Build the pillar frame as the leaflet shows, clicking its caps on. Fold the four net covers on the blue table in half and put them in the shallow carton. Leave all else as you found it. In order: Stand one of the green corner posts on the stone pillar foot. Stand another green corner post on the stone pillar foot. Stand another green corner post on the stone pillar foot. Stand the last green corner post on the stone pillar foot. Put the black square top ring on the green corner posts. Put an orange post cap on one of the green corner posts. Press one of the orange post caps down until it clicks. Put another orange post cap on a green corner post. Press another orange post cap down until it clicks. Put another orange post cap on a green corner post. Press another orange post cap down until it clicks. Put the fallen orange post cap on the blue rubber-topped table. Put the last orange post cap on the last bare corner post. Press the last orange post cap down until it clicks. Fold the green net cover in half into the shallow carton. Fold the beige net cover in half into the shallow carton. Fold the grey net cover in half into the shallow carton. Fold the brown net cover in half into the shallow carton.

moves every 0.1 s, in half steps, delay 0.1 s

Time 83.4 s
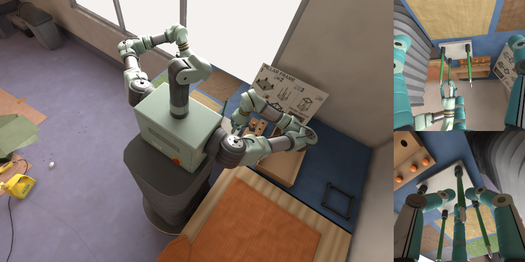C558 R570726400495600500400495503024t500481646i518511646m483510646e629681360 L511709481539584461531527591142t500582647i571459647m429459647e423675479

Rt500497500
R501492498
R499482497
R499468497501500498500
R497452496500500496500
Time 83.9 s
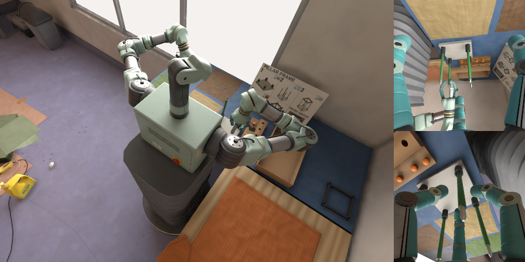C558 R571725400495600500400495503039t500472646i524514646m476514646e629680360 L511709481539584461531527591142t500582647i571459647m429459647e423675478

R499442497501500494500
R499436497499500493500
R499440497
R499448497500500496500
R515464490499502497500
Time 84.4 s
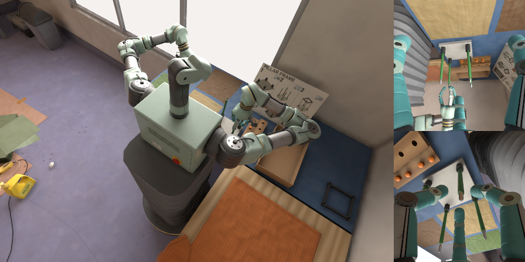C558 R570714400499600500400499503039t500472646i524514646m476514646e629672365 L511709481539584461531527591142t500582647i571459647m429459647e423675478

R544480473499504497500
R572490459500508500500
R590496450500510500500
R594498446500510500500
R594498448501510498500
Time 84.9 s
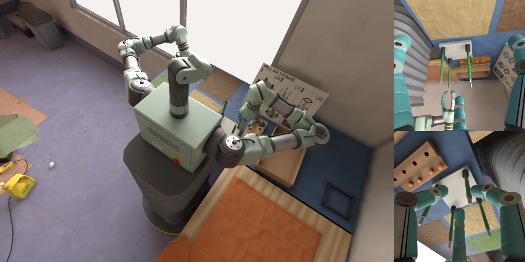C558 R579710395500600500400500507039t500472646i524514646m476514646e633668353 L511709481539584461531527591142t500582647i571459647m429459647e423675479

R587498451501510498500
R575500456500508500500
R576504455500508500500
R587506447500510500500
R604508437501512498500
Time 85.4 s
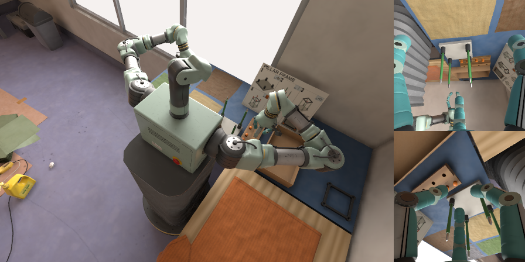C558 R597710386500600500401500513039t500472646i524514646m476514646e636666329 L511709480539584462531527591142t500582647i571459647m429459647e423675478

R612508430501514498500
R615508428499514497500
R615508428498514499500
R615508430498514499500
R614508431500514500500
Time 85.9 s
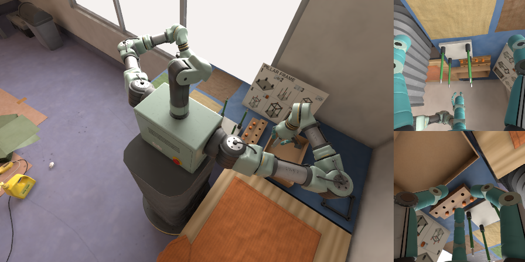C558 R619712373500600500402500522039t500472646i524514646m476514646e631664304 L511709480539584462531527591142t500582647i571459647m429459647e424675479

R615508432501514498500
R616508431501516498500
R615508430499516497500
R615508430499514497500
R614508431499514497500
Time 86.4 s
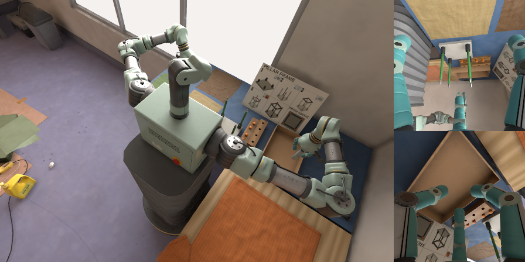C558 R643714359499600500405499532039t500472646i524514646m476514646e626662290 L511709480539584462531527591142t500582647i571459647m429459647e424675479

R615508430500514500500
R614508431500514500500
R615508430501514498500
R614508431499514497500
R614508431499514497500
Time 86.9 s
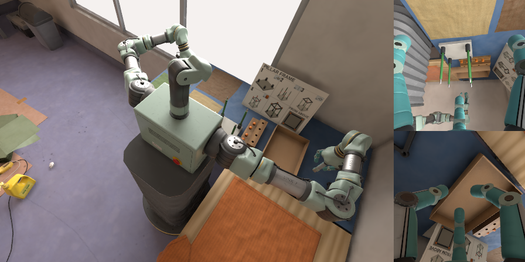C558 R667717345499600500409499541039t500472646i524514646m476514646e625662288 L511709480539584462531527591142t500582647i571459647m429459647e424675479

R614508431499514497500
R614508431499514497500
R604506437499514497500
R585504448498512499500
R558502463
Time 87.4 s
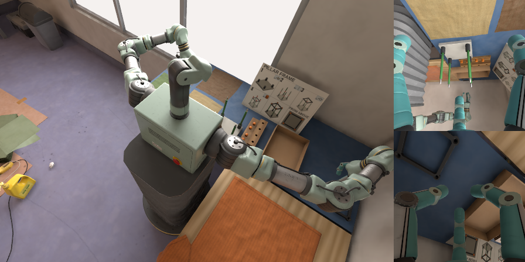C558 R691719331500600501414499550039t500472646i524514646m476514646e629664297 L511709480539584462531527591142t500582647i571459647m429459647e424675479

hold
hold
hold
hold
hold
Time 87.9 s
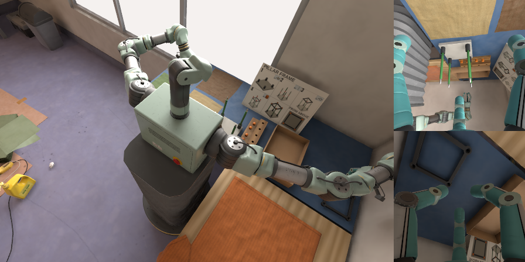C558 R699720326500600500415500553039t500472646i524514646m476514646e632664304 L511709480539584462531527591142t500582647i571459647m429459647e424675479

hold
hold
hold
R495496502
hold
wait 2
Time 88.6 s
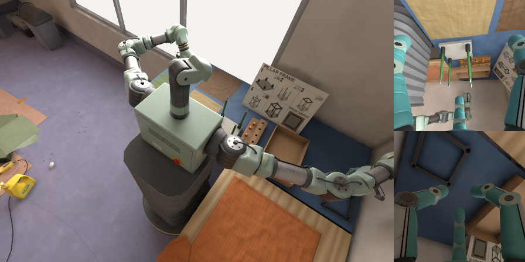C558 R699720326500600500415500553039t500472646i524514646m476514646e631664304 L511709480539584462531527591142t500582647i571459647m429459647e424675479

hold
R497504501e502504505 L498506499e506512501
R497518501e502516505 L498520499e506526501
R497534501e502532505 L496538498e504542500
R496550500e502548505 L496554500e502552501
R496558498e502558505 L497560501e502558501
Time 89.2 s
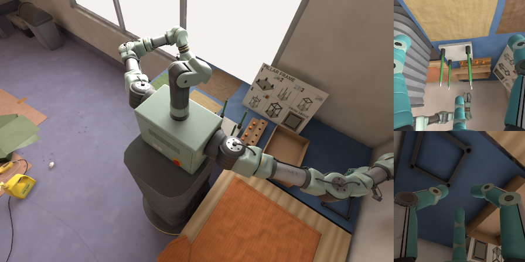C558 R699724326500600500415500553039t500472646i524514646m476514646e631666304 L511713480539584461531527591142t500582647i571459647m429459647e424678478

R496560498e502562505 L497560501e504560502
R496558498e502562505 L498558499e504562502
R496556500e502560505 L496556498e504562502
R496556500e502560505 L496556498e504560502
R497554501e502560505 L496556498e504560502
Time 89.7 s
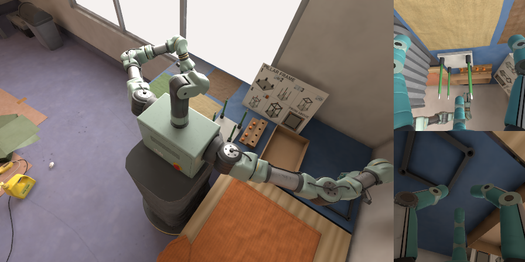C558 R699737326500600500415500553039t500472646i524514646m476514646e631678304 L511726480539584462531527591142t500582647i571459647m429459647e424690478

R497554501e502560505 L497556501e504560502
R497554501e501560507 L498556499e504560502
R496550500e502560505 L498552499e505558503
R496538498e502554505 L498540499e505552503
R496522498 L496524498
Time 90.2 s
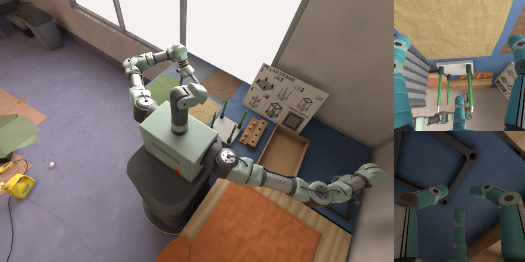C558 R699748326500600500415500553039t500472646i524514646m476514646e631691304 L511738480539584462531527591142t500582647i571459647m429459647e424702478

hold
hold
hold
hold
hold
R499504502
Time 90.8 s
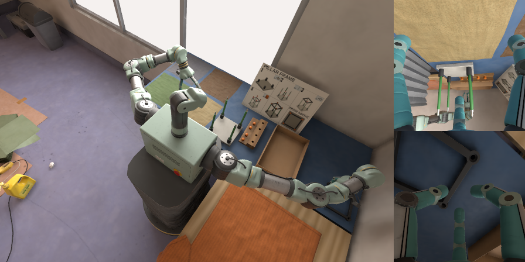C558 R699750326500600500415500553039t500472646i524514646m476514646e631695304 L511740480539584462531527591142t500582647i571459647m429459647e424706479

R498512504
R499522506500502500500
R501532507
R502536508
R501538507
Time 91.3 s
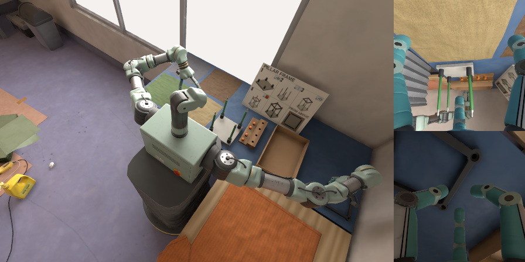C558 R699754327500600500416500554039t500472646i524514646m476514646e632696305 L511740480539584462531527591142t500582647i571459647m429459647e424706479

R501532507
R499524506501500498500
R498520504
R497516501
R496516500
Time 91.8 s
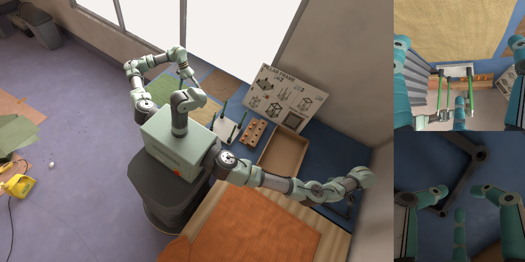C558 R700761329500600500416500554039t500472646i524514646m476514646e632699307 L511740480539584462531527591142t500582647i571459647m429459647e424706479

R497516501
R497516501
R498516499
R496510498
hold
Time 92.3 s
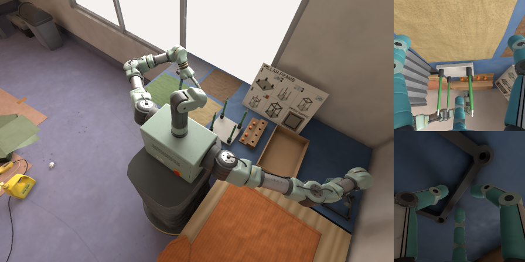C558 R700765329500600500416500554039t500472646i524514646m476514646e632700308 L511740480539584462531527591142t500582647i571459647m429459647e424706479

hold
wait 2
R497500501
R497502501
hold
hold
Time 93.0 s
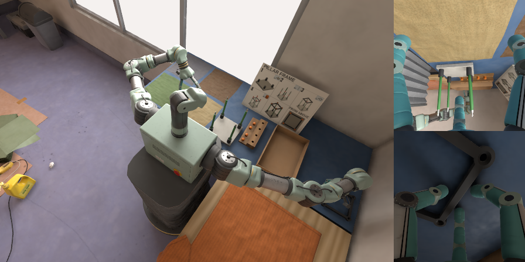C558 R700766328500600500416500554039t500472646i524514646m476514646e632701308 L511740480539584462531527591142t500582647i571459647m429459647e424706479

Rt500504501i497499501m503499501
Rt500505500
Rt500505500i496498500m504498500
Rt500507500i495497500m505497500
Rt500505500m505497500 L500498500
Rt500506500i495498500m505497500
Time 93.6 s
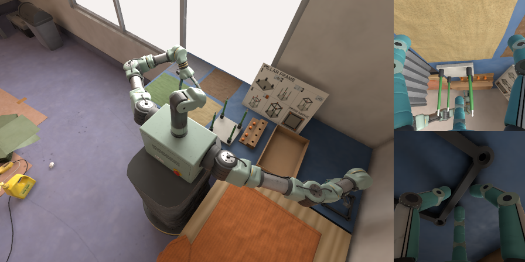C558 R699766328500600500416500554032t500478647i523513647m479512647e632701308 L511740480539584462531527591142t500582647i571459647m429459647e424706479

Rt500506500i494497500m505497500
Rt500506500m505497500
Rt500501499i494497499m505497499
Rt500500499i493497499m506496499
Ri492497499m506496499
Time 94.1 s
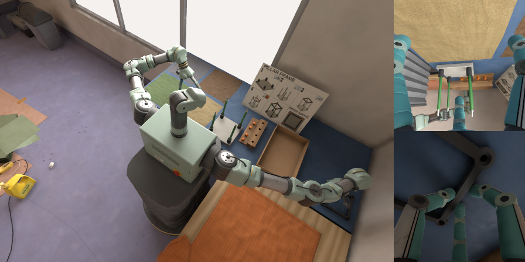C558 R699765328500600500416500554023t500484648i522512648m485509647e632701308 L511740480539584462531527591142t500582647i571459647m429459647e424706479

Rm501499500
hold
Ri492496498m499499499
Ri491496498
hold
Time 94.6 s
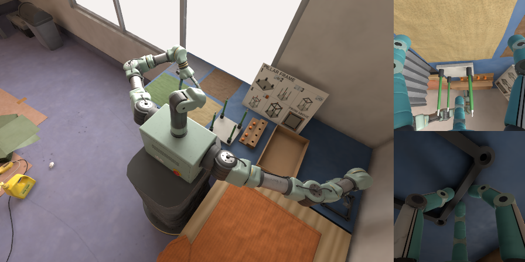C558 R699765328500600500416500554021t500483647i520511648m487509647e632701308 L511740480539584462531527591142t500582647i571459647m429459647e424706479

Ri494497499
Ri494497499
Ri494497500
Ri494497499
Ri493496499
Ri492496499
hold
Ri491495498
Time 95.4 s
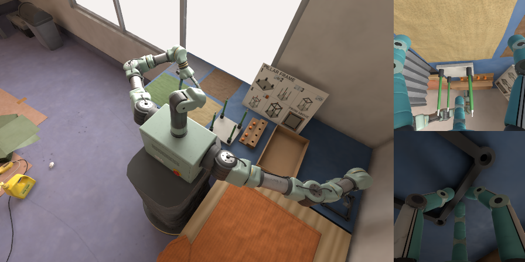C558 R699765328500600500416500554018t500483647i516509648m487508647e632701308 L511740480539584462531527591142t500582647i571459647m429459647e424706479

Ri491495498
Ri490495498
hold
Ri489494497
Rt500512494i480488487m514491492 L501498498
Rt500524487i467481474m527484480
Rt500532478i464478464m533480469
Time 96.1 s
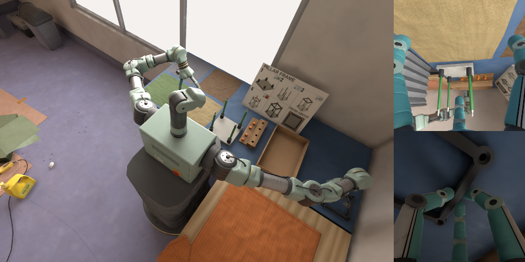C558 R699765329500600500416500554011t500483647i509506648m489507646e632701308 L511740480539584462531527591142t500582647i571459647m429459647e424706479

Ri471478470m528480473
Rt500529481i472477471m529481473
hold
Ri473476471
hold
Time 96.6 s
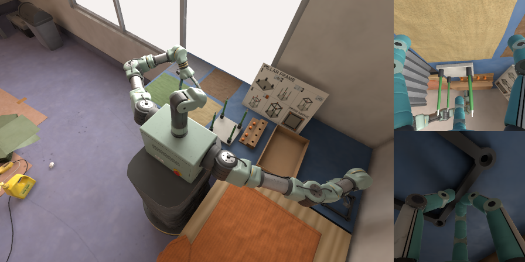C558 R700766329500600500416501554005t500485645i504506645m494506643e632701308 L511740480539584462531527591142t500582647i571459647m429459647e424706479

hold
R496496498t499529481i474475472
R496492498
R496488498
R498484499
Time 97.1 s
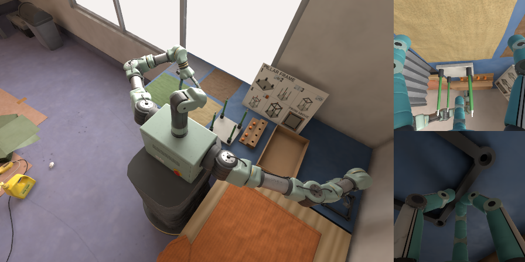C558 R700766329500600500416500554005t500485646i504506645m494506643e632701308 L511740480539584462531527591142t500582647i571459647m429459647e424706479

R496476500t499530480i474474472
R493470501
R491464500t499530480i475473472
R491464500
R494472499t499530480
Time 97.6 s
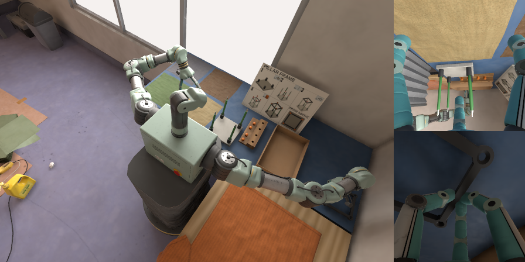C558 R699761329500600500416500554005t500485646i505506646m495506643e632699306 L511740480539584462531527591142t500582647i571459647m429459647e424706479

Rt499530480i475473472
Rt499530479i476473472
Rt498531480
Rt498531480i476473473
Rt498531479i476473473
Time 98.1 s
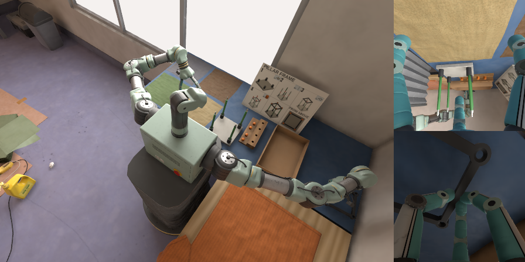C558 R699759329500600500416500554004t500484646i506505646m496506643e632698306 L511740480539584462531527591142t500582647i571459647m429459647e424706479

R498492499t498531479m526481474 L498494499
R498484499t498531479e501488507 L498486499e504488502
R497468501t498532478e502474505 L498470499e506476501
R496452500t498532478m521482476e502458505 L496454498e504458502
R496438500t498532478i470477471m518483479e502450505 L496438500e504448502
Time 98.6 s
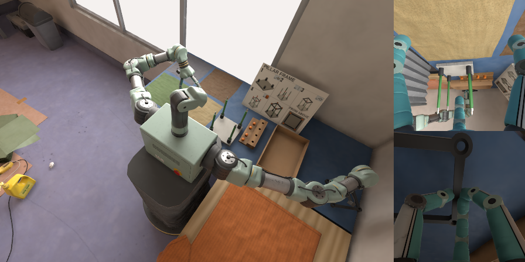C558 R699756329500600500416500554007t500484646i512501647m504505639e632697306 L511738480539584462531527591142t500582647i571459647m429459647e424705479

R496438498t498532478i467479470m516483481e502448505 L496440500e504446502
R496440498t498532478m515484482e502450508 L496442500e505448503
R496444498t498532479m515483482e502450508 L498446499e504450502
R497448501t498531479i466480471e501452507 L498448499e504452500
R497444501t498531479e502448508 L498446499e504448500
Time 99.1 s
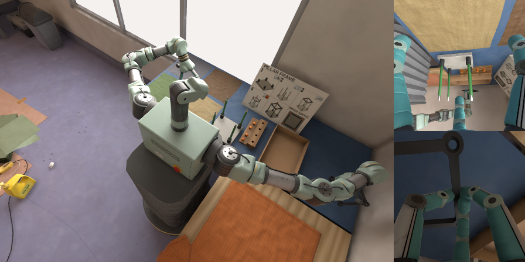C558 R699745328500600500416500554008t500484646i513501647m505505638e632686305 L511726480539584462531527591142t500582647i571459647m429459647e424694479

R497440501t498532479i466481471m515482481e501444507 L496442498e504444502
R496442498t498531479e502446505 L496446498e504446502
R496446498t498531478e502452505 L496450498e504452502
R496454500t498531478i465482471m515481480e502458505 L498456499e504458500
R496448500t498531479e501452507 L498450499e504452500
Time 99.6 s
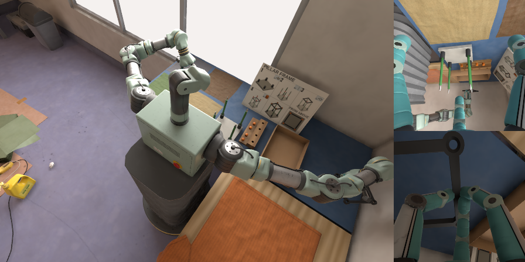C558 R699734328500600500416500554008t500484646i513501647m505505638e632675306 L511715480539584462531527591142t500582647i571459647m429459647e424683479

R496448500t498531479i465483472e502448508 L498448499e504448500
R496452500t498531479m516480479e502448508 L496454500e503448499
R496466498t498531479e502464508 L496468500e504466500
Rt499531479i465484472 Le500480500
Rt499531479m516479478
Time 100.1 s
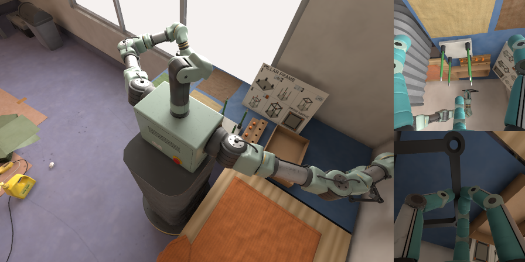C558 R699725328500600500416500554008t500484646i513501648m505505638e632665306 L511707480539584462531527591142t500582647i571459647m429459647e424673479

R497496501t499531479 L498498499
Rt498531479i464484471m516483481
Rt498531479
Rt499531479
Rt499531479i463484471
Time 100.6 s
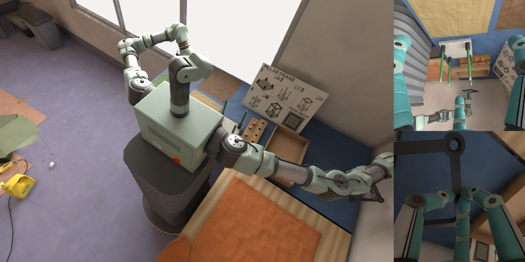C558 R699725329500600500416500554008t500485645i512502648m505506638e632665306 L511707480539584462531527591142t500582647i571459647m429459647e424673479

Rt499531479
Rt499531479i463484470
Rt499530480
Rt499530480
Rt499529480
Rt499529479i462483469
Rt499529480
